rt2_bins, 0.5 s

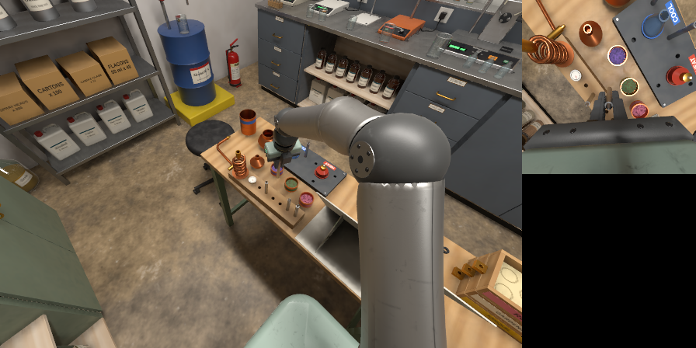R 382 517 161, 7 15 -99, 88 -47 0, 11. Base. Head 46 53. Camera -16 203 766, 42 43 -80, 71 -70 0

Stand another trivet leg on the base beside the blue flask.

0 203 171 113 128 129 124 254 128 128 128 128 128
